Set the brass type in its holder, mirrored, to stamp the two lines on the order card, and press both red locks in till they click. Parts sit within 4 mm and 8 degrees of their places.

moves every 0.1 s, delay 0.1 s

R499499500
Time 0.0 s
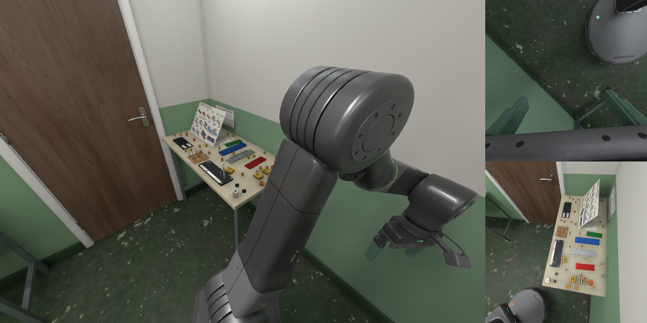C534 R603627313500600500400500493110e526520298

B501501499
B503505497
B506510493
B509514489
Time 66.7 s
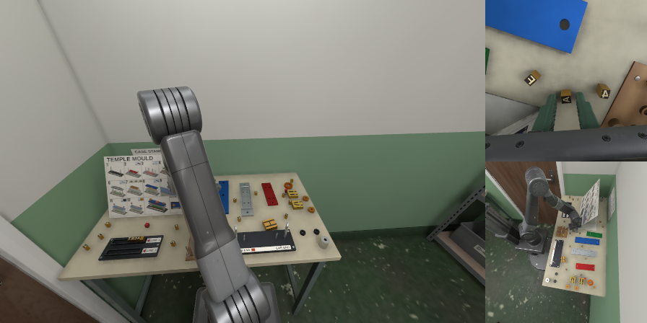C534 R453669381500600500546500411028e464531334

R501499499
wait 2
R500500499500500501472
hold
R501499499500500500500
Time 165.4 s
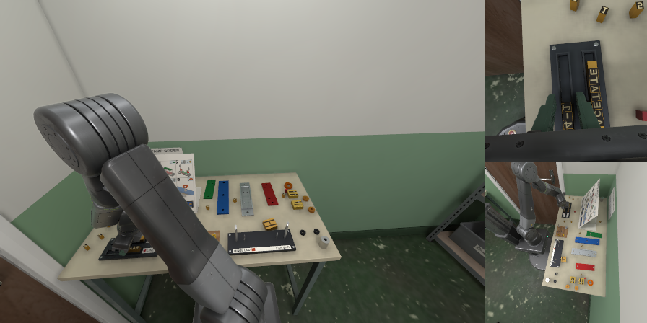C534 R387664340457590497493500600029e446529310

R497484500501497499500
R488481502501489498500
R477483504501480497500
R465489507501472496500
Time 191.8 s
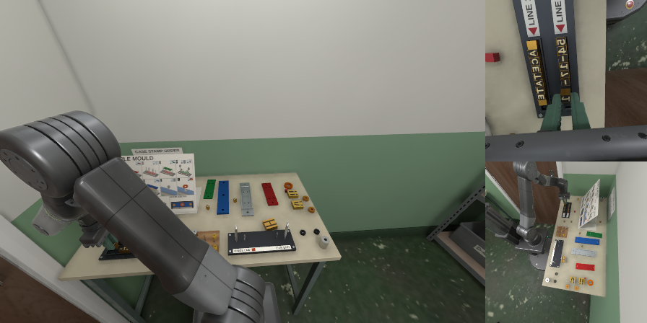C534 R379658339500600500506500400013e435535304

hold
R500506500
R499512499500499500500
R500512499
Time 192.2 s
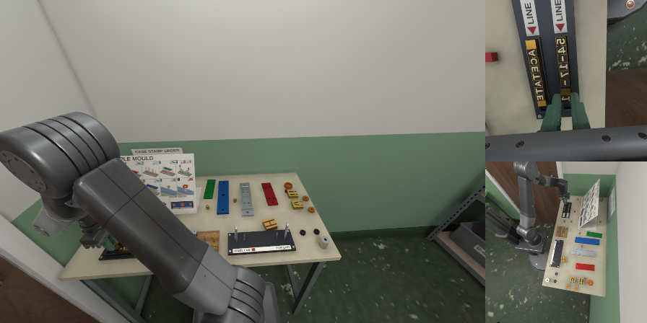C534 R378661339500600500507500400013e433536305

R501509499
R501508500500500501500
R501507500
R503506500
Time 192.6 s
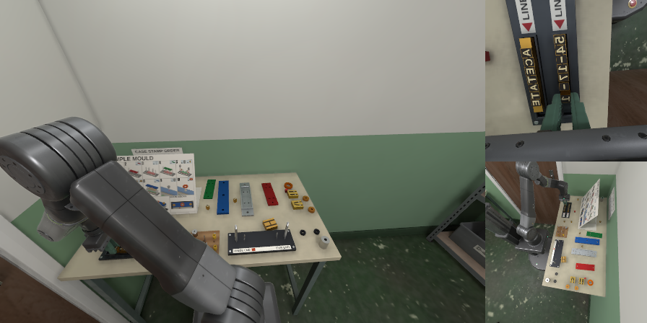C534 R378665339500600500508500400013e431538305

R503505500
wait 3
R501499500500500500516
hold
hold
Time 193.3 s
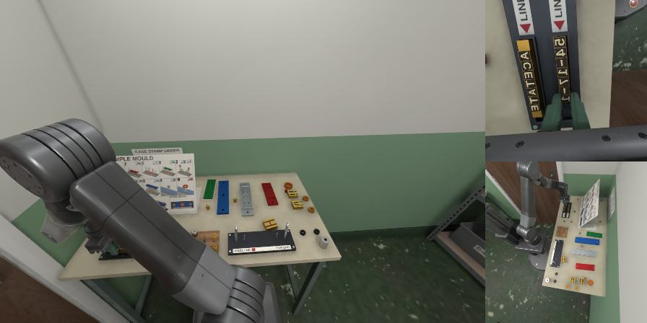C534 R379666339500600500507500400013e431538306

hold
hold
R501500499
R502495500
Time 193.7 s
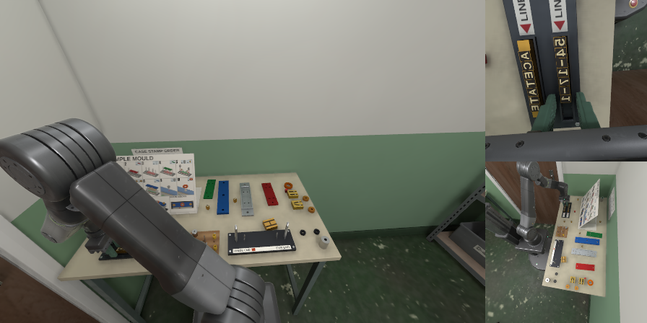C534 R379666339500600500507500400029e431538306

R503485501
R511478506500497500500
R524476513500494500500
R536481520500493500500
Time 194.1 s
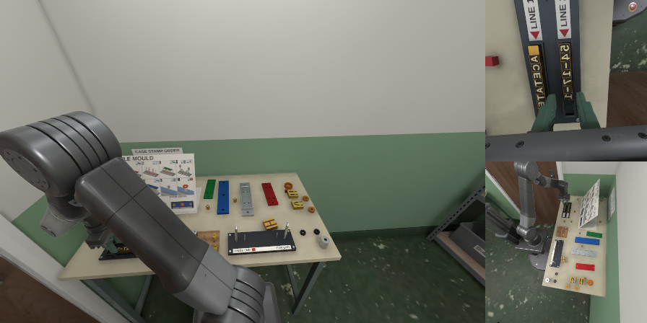C534 R384659342500600500512500401029e438533306

R543490524500492500500
R545497526500492500500
R546499526501492499500
R546500526501491499500
